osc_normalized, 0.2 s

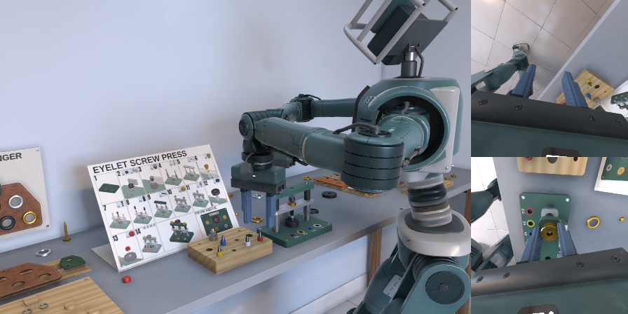R 382 -27 159, 0 0 -100, 95 -32 0, 27. L 347 332 196, 0 -1 -100, 96 -27 1, 45. Base. Camera 134 1192 540, 28 -93 -22, -96 -29 -3

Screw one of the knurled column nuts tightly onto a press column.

[-0.004, 0.001, 0.000, 0.000, 0.001, -0.318, 0.99, 0.000, 0.000, 0.000, 0.000, 0.000, 0.000, 0.18, 0.000, 0.000, 0.000]
